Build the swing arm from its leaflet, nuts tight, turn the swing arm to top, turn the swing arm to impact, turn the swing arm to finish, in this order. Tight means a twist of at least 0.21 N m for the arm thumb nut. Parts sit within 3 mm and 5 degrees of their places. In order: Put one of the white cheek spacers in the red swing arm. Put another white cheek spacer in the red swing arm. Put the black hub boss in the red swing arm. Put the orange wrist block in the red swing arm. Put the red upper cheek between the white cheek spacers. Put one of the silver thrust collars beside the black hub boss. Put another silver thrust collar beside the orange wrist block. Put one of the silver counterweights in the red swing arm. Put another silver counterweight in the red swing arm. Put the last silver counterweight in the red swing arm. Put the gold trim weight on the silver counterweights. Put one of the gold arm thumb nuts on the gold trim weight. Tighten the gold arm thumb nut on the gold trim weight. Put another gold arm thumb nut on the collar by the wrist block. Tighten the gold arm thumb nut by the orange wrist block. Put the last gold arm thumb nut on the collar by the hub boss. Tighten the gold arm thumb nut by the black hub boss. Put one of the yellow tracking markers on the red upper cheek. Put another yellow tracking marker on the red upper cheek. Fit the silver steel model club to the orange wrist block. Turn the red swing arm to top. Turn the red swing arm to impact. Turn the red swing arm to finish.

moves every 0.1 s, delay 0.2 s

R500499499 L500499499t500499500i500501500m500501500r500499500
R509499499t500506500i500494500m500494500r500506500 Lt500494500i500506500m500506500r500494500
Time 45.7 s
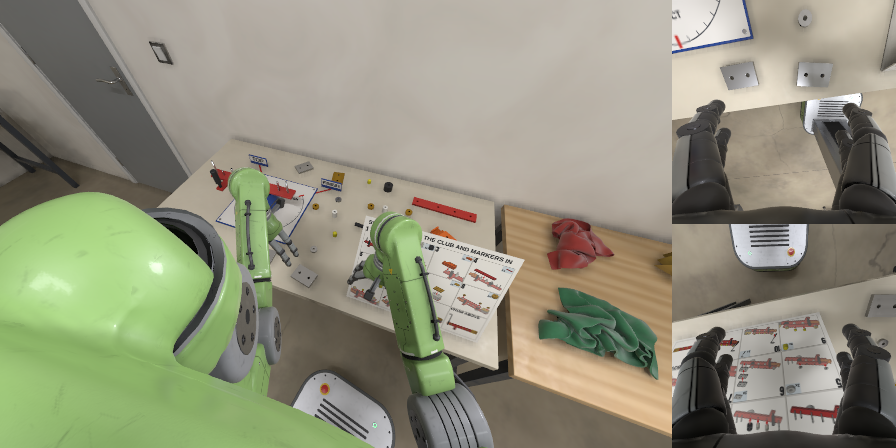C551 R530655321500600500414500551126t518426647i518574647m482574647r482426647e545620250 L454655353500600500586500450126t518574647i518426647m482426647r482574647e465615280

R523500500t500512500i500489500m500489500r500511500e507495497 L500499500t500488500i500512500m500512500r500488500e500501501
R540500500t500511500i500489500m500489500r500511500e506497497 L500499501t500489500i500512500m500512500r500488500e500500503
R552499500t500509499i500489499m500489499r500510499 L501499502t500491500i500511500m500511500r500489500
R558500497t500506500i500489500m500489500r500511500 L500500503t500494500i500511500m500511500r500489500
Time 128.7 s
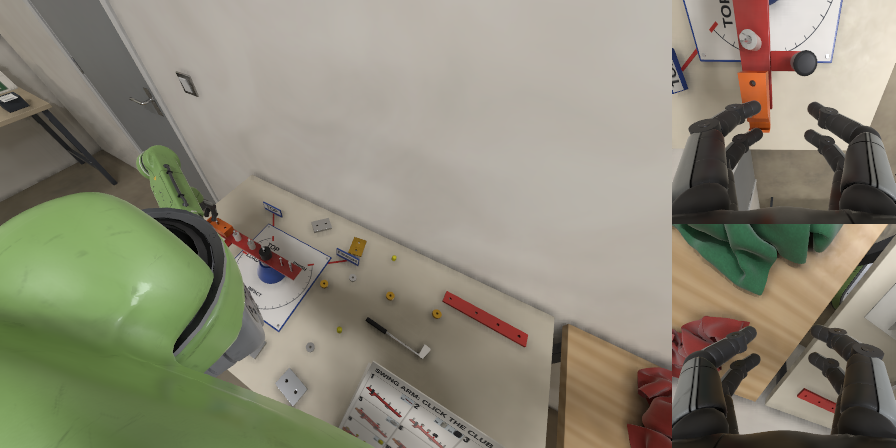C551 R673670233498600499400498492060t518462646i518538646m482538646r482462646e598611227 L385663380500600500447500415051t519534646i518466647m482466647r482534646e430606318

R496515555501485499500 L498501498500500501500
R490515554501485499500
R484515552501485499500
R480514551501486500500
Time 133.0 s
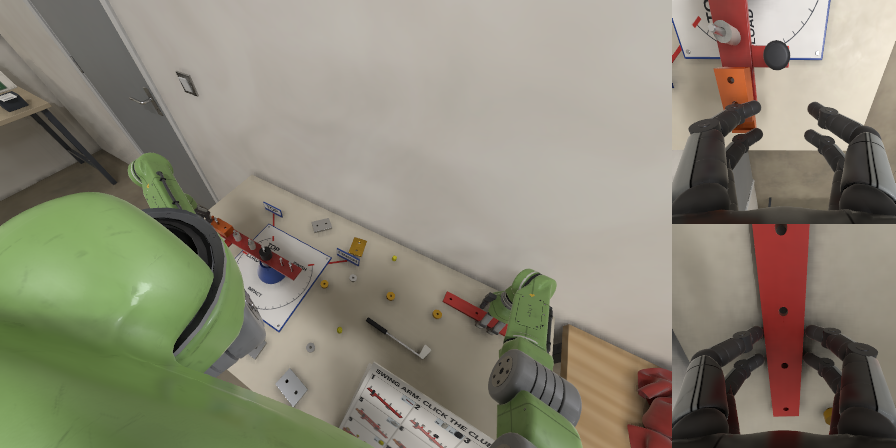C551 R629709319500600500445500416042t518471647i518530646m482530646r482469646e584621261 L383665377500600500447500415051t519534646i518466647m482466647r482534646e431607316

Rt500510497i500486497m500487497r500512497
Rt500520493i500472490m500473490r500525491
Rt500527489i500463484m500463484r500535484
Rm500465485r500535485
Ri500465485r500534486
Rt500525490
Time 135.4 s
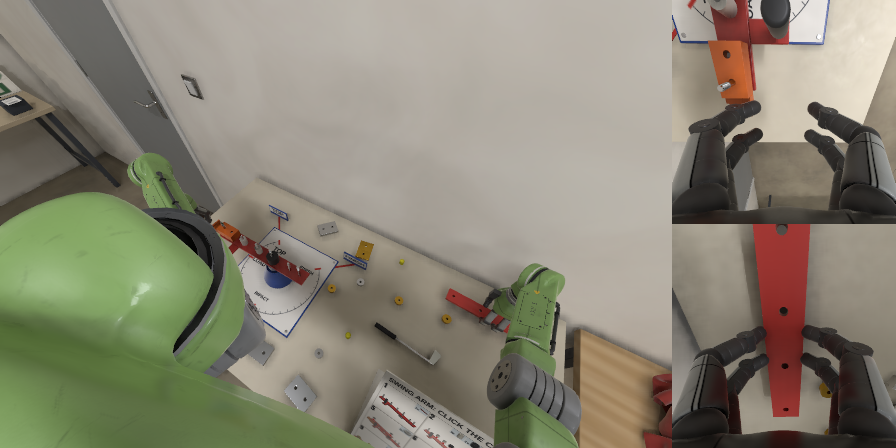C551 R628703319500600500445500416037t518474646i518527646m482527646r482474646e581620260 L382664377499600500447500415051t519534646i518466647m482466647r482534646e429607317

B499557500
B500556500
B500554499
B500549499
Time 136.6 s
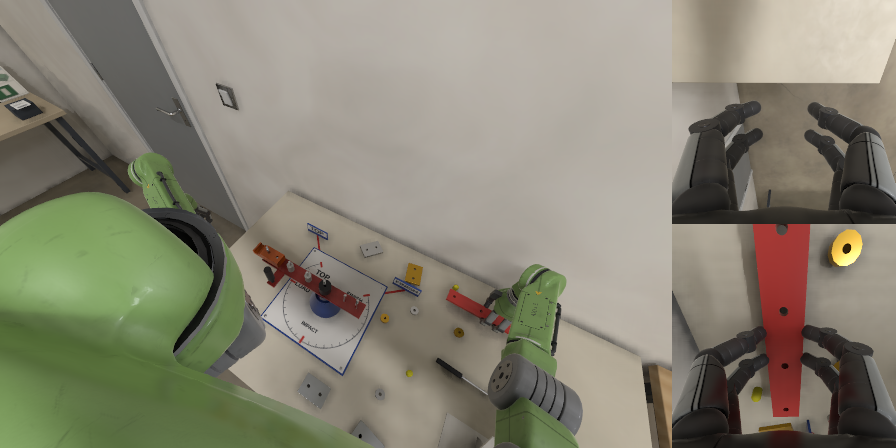C551 R629702318500600500445500416037t518474646i518527646m482527646r482474646e583620259 L384665376500600500447500415051t519534646i518466647m482466647r482534646e432607315

hold
hold
hold
hold
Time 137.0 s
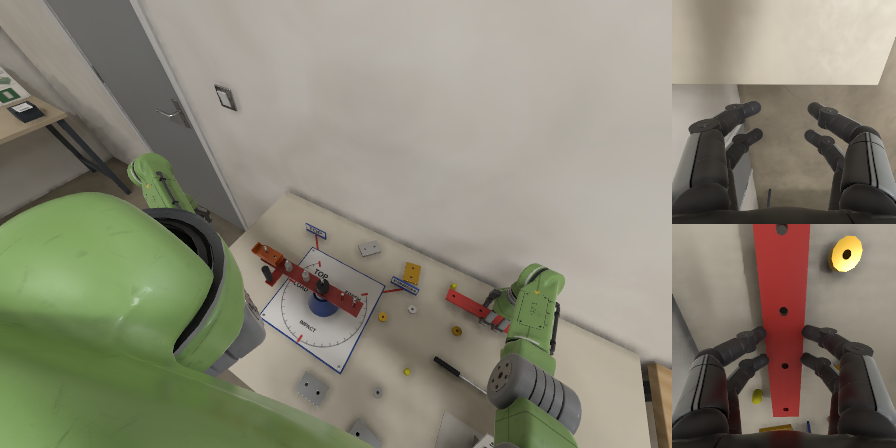C551 R628702318500600500445500416037t518474646i518527646m482527646r482474646e582620259 L383665377500600500447500415051t519534646i518466647m482466647r482534646e430607316

hold
hold
R488493503
R474486508
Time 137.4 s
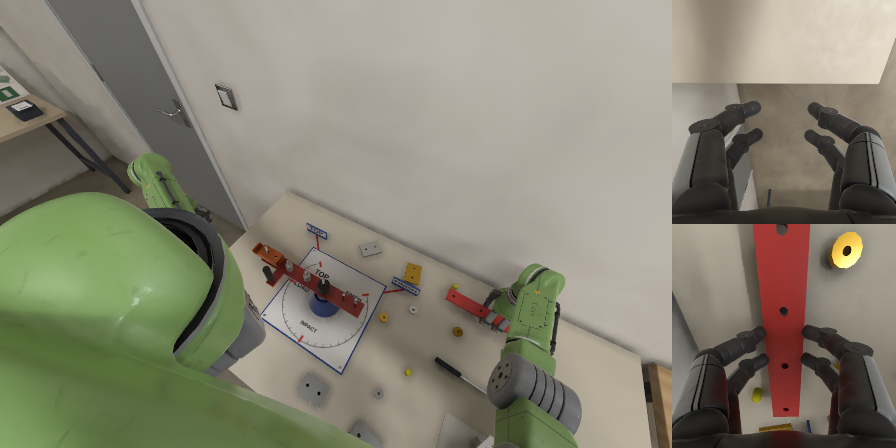C551 R629702318500600500445500416037t518474646i518527646m482527646r482474646e582620259 L383665377500600500447500415051t519534646i518466647m482466647r482534646e430607316

R460481514
R453479516
R448479517
R447481517500499501500
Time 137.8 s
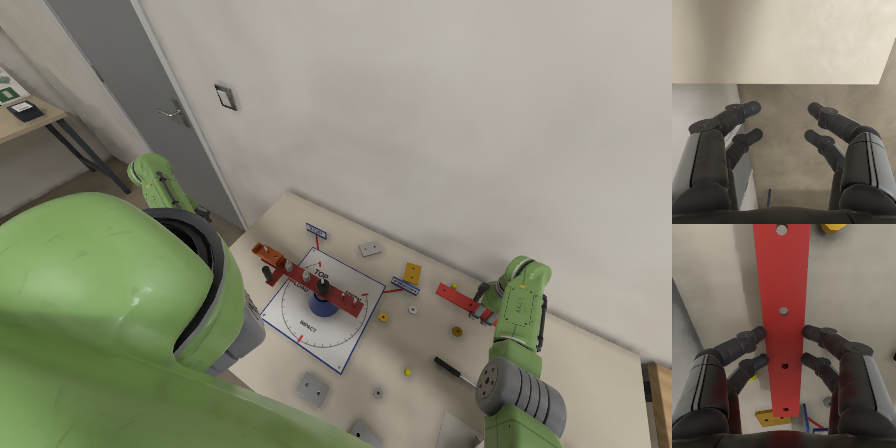C551 R614696323501600500445500416037t518474646i518527646m482527646r482474646e574622258 L383665377500600500447500415051t519534646i518466647m482466647r482534646e430607316

R447483516
R447484516
R447484516
R446483516
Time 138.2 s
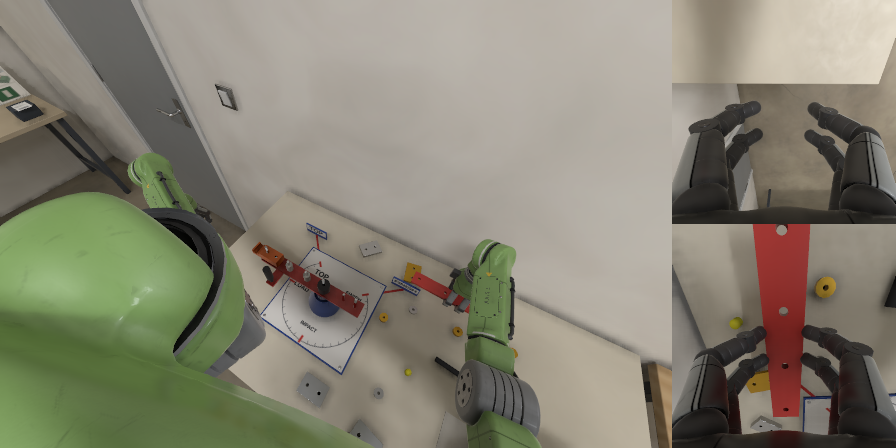C551 R592689330501600500446500416037t518474646i518527646m482527646r482474646e566622258 L383665377500600500447500415051t519534646i518466647m482466647r482534646e431607316

R446483516
R445484515
R446484515
R446484514500499501500
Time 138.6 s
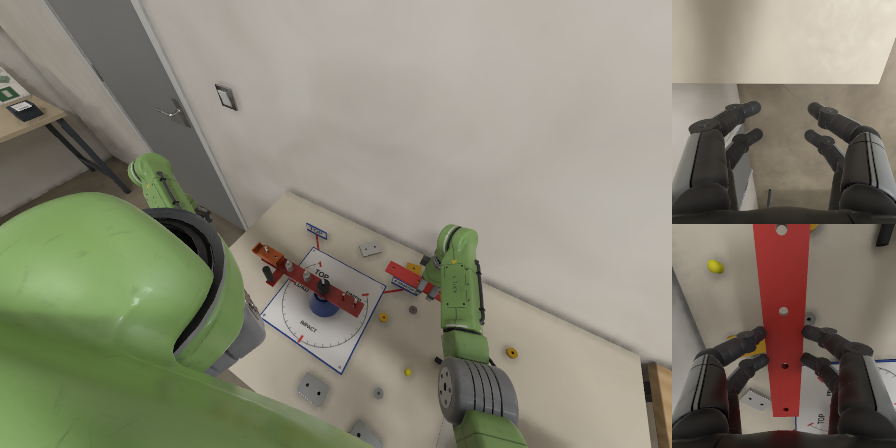C551 R570683337500600500446500416037t518474646i518527646m482527646r482474646e558620261 L383665377500600500447500415051t519534646i518466647m482466647r482534646e431607316

R446484514
R446484513
R445483513
R445483512
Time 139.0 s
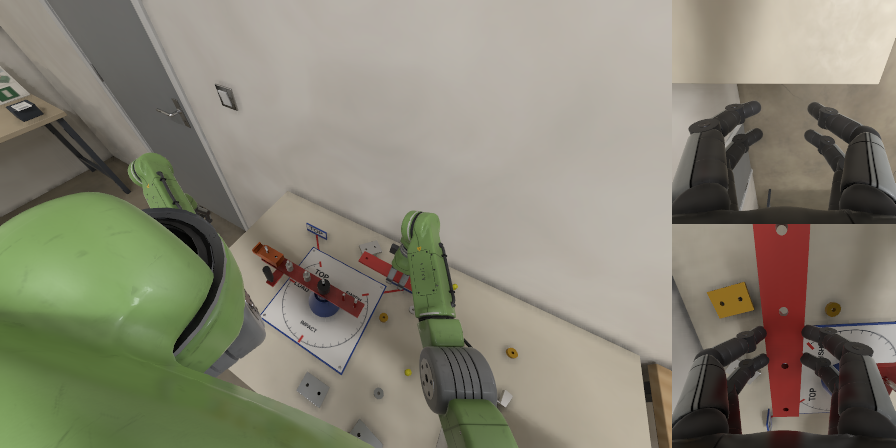C551 R550678343500600499446500416037t518474646i518527646m482527646r482474646e552618265 L383665377500600500447500415051t519534646i518466647m482466647r482534646e431607316

R445483511
R445483511
R445483510501499500500
R445483509
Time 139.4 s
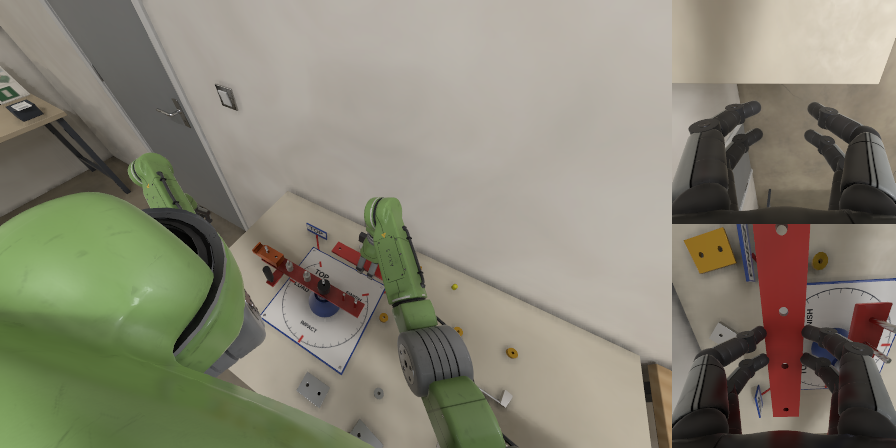C551 R525671349500600499446499416037t518474646i518527646m482527646r482474646e541612273 L383665377500600500447500415051t519534646i518466647m482466647r482534646e431607315

R445483509e472477520
R445483508e471473519
R445482507
R445483506
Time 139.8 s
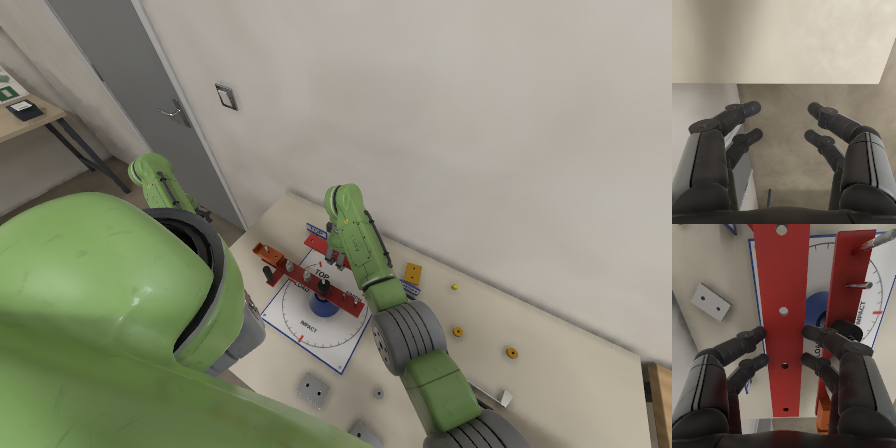C551 R505666353501600499447500415037t518474646i518527646m482527646r482474646e532606279 L383665377500600500447500415051t519534646i518466647m482466647r482534646e431607315

R449484505
R456487503501499501500
R469495500
R482502499
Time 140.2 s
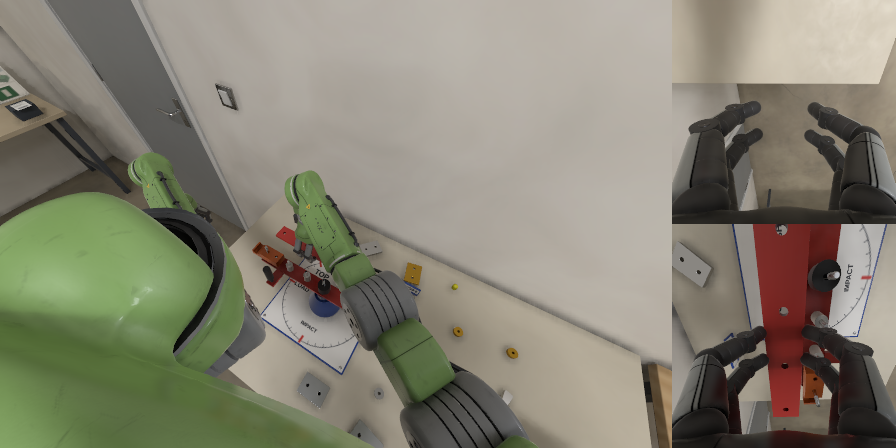C551 R481659355501600499447500415037t518474646i518527646m482527646r482474646e517591287 L384665376500600500447500415051t519534646i518466647m482466647r482534646e432607315

R494504498
hold
hold
hold
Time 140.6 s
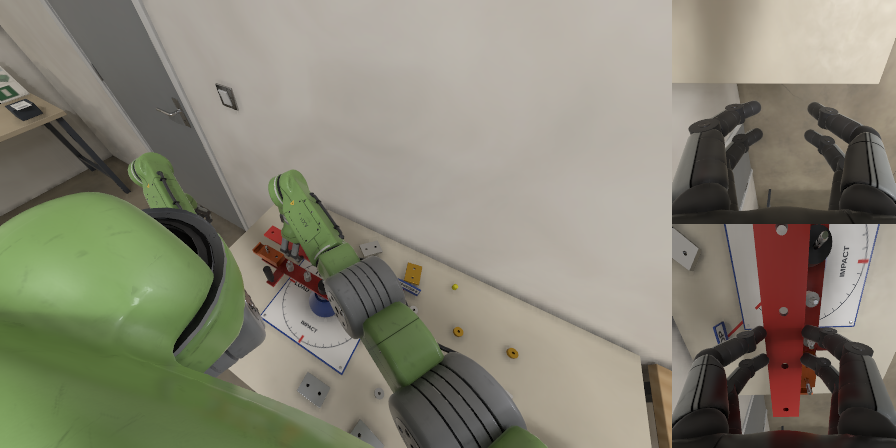C551 R476661356500600500448500415037t518474646i518527646m482527646r482474646e514588289 L384665376500600500447500415051t519534646i518466647m482466647r482534646e432607315

hold
hold
R501497496
R502497496
R502497496
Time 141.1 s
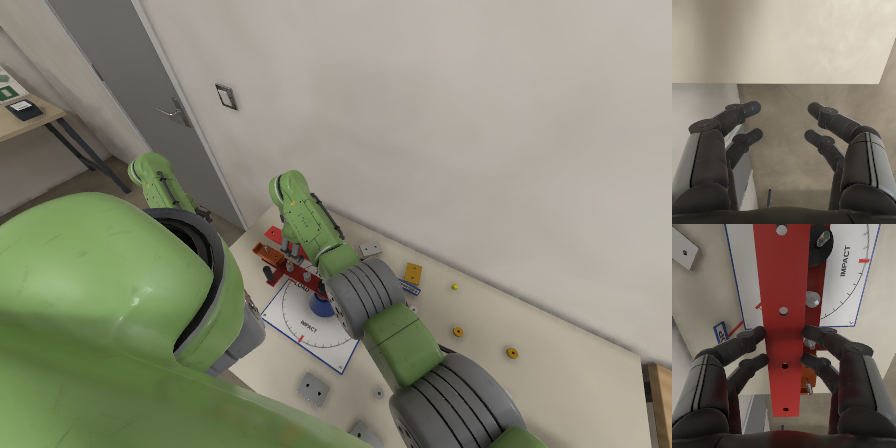C551 R476661356500600500448500415037t518474646i518527646m482527646r482474646e514588288 L384665376500600500447500415051t519534646i518466647m482466647r482534646e432607315

hold
hold
hold
hold
hold
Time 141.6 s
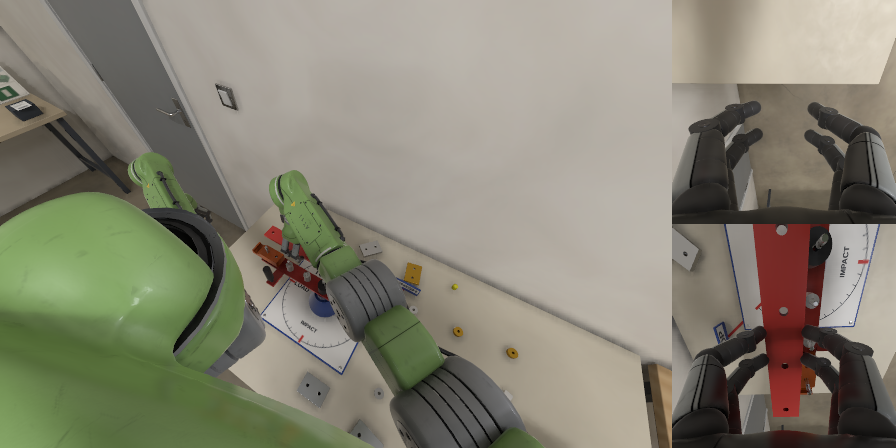C551 R476660355500600500448500415037t518474646i518527646m482527646r482474646e514589288 L384665376500600500447500415051t519534646i518466647m482466647r482534646e432607315

hold
R502498497
hold
hold
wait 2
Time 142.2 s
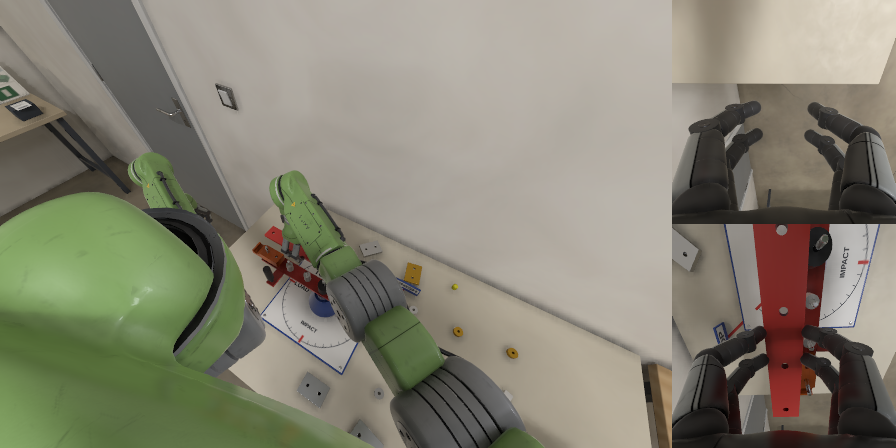C551 R476660355500600500448500415037t518474646i518527646m482527646r482474646e514589288 L384665376500600500447500415051t519534646i518466647m482466647r482534646e432607315

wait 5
R497498491
R493498485
R490499480
R490499479500499500500
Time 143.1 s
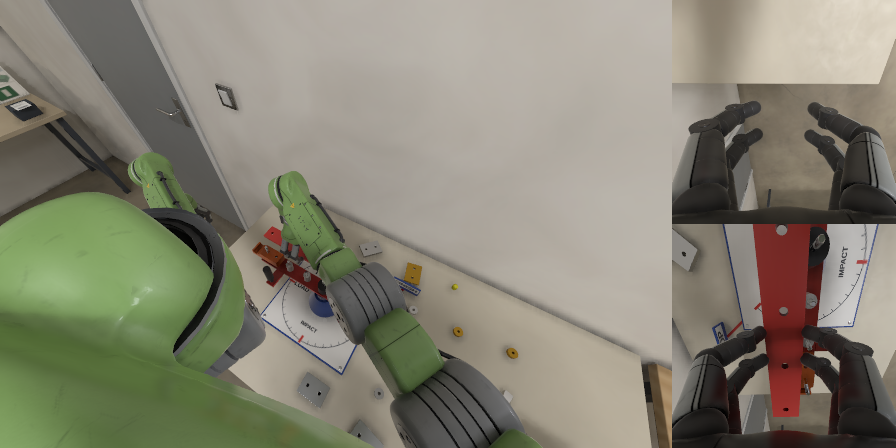C551 R475660354500600500448500415037t518474646i518527646m482527646r482474646e514590287 L384665376500600500447500415051t519534646i518466647m482466647r482534646e432607315

R491502481
R494504486
R497505492
R500505496
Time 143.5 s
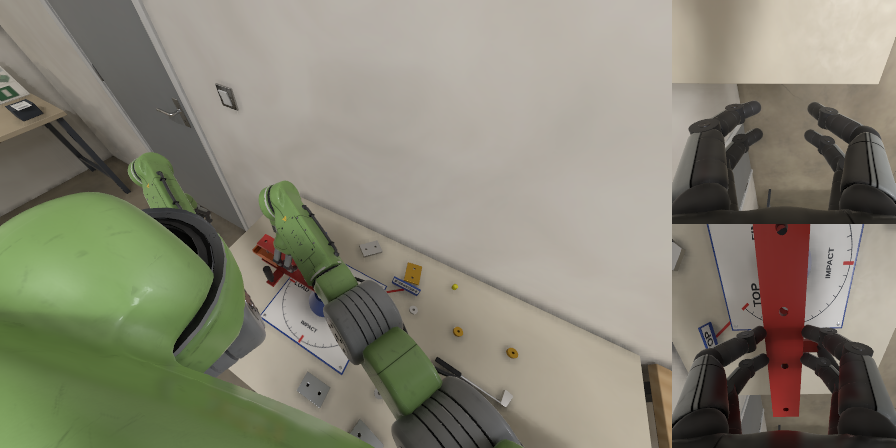C551 R471662347500600500449500414037t518474646i518527646m482527646r482474646e513596281 L384665377500600500447500415051t519534646i518466647m482466647r482534646e432607316

R501503498
R501500499500500501500
hold
hold
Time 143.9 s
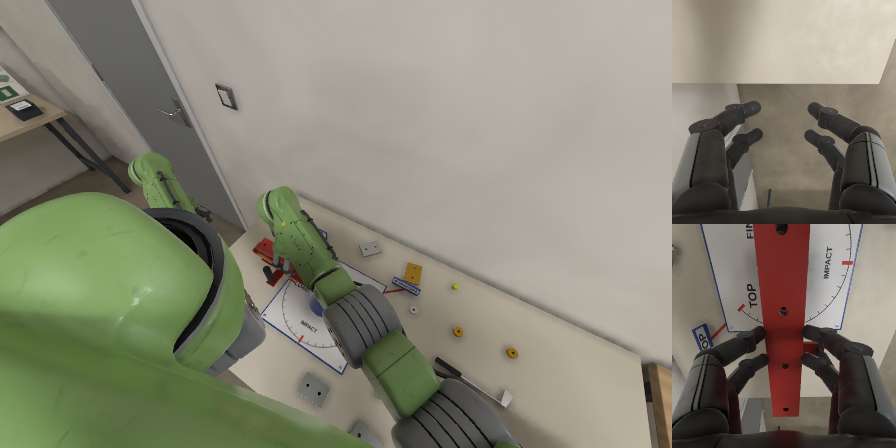C551 R470664346500600500449500414037t518474646i518527646m482527646r482474646e513597281 L384665377500600500447500415051t519534646i518466647m482466647r482534646e432607315

R501498497
R501500497
R501502498
R501504498
R501504498
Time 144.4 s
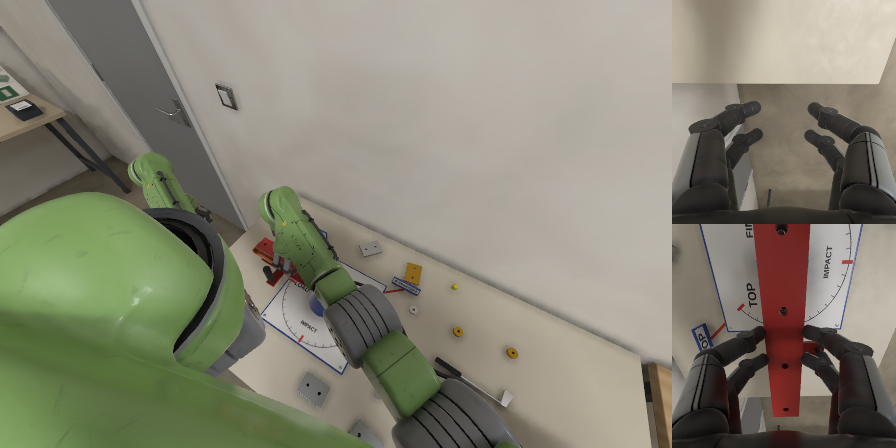C551 R471664346499600500449499414037t518474646i518527646m482527646r482474646e513597281 L384665377500600500447500415051t519534646i518466647m482466647r482534646e432607315

R501504498t500524491i500464484m500465485
R501503498
R501504497
R501504497
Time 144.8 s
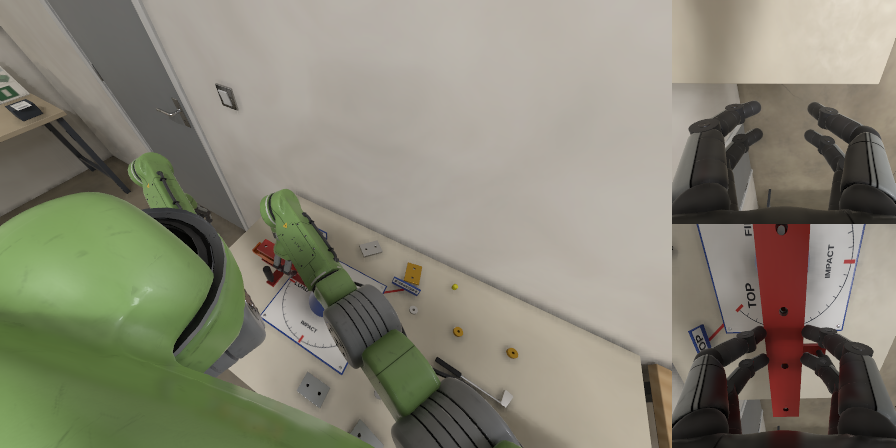C551 R471666346499600500449499414037t518474646i518527646m482527646r482474646e513598281 L384665377500600500447500415051t519534646i518466647m482466647r482534646e432607315

R500504498
R501504498
R501504498
R501504498
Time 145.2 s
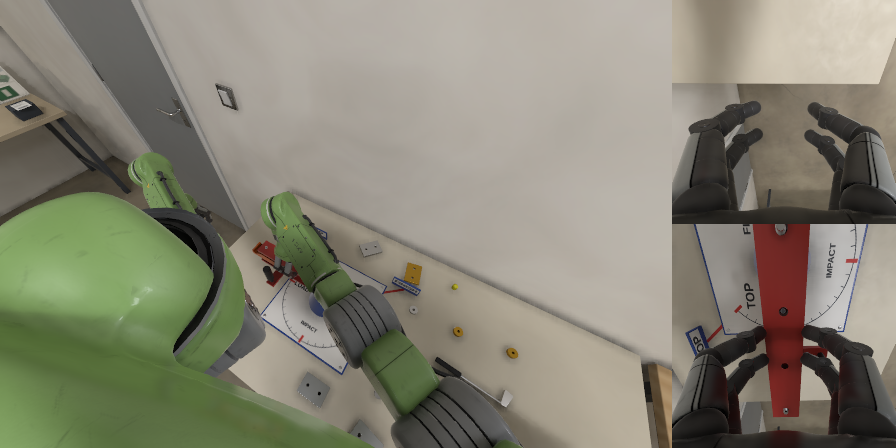C551 R470669346499600500449499414037t518474646i518527646m482527646r482474646e513598281 L384665377500600500447500415051t519534646i518466647m482466647r482534646e432607315

R501504498
R501504498
R501504498
R501503498
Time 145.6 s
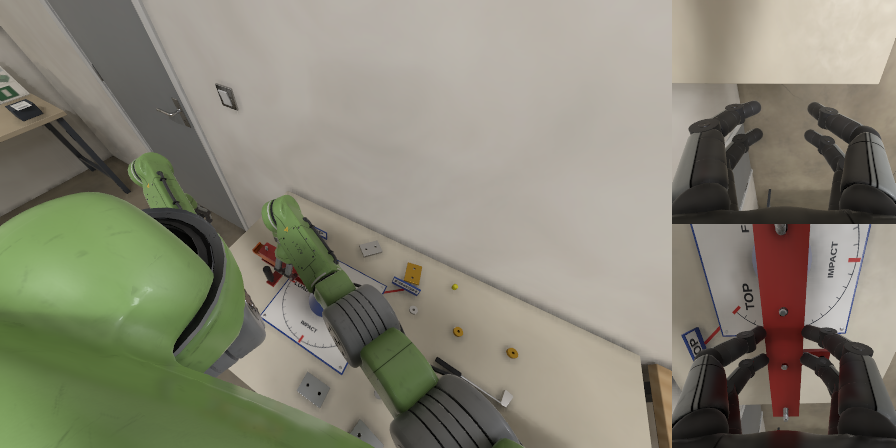C551 R470671346500600500448499414037t518474646i518527646m482527646r482474646e513599282 L384665377500600500447500415051t519534646i518466647m482466647r482534646e432607315

hold
hold
R501500497t500519494i500472490m500473490r500526491
Rt500506499i500490498m500490498r500509498
R501499497t500499500i500501500m500501500r500499500
